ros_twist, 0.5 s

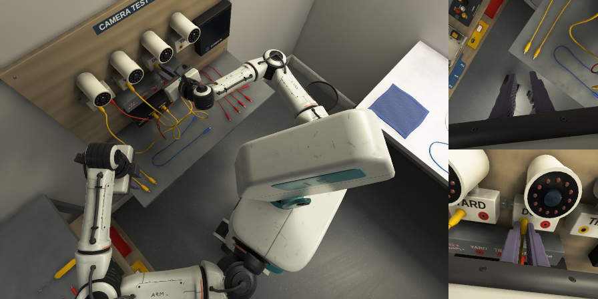R 654 -166 284, 92 -18 -34, -19 -98 0, 12. L 458 198 241, 0 0 -100, 56 -83 0, 26. Base. Camera 148 198 1038, 16 -30 -94, -82 -57 4

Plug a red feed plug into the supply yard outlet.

right_twist: {linear: {x: -0.012, y: 0.004, z: 0.002}, angular: {x: 0.00, y: 0.00, z: 0.00}}
right_gripper: {position: 0.024}
left_twist: {linear: {x: -0.004, y: -0.009, z: -0.002}, angular: {x: 0.00, y: -0.04, z: -0.05}}
left_gripper: {position: 0.026}
cmd_vel: {linear: {x: 0.000, y: 0.000}, angular: {z: 0.000}}
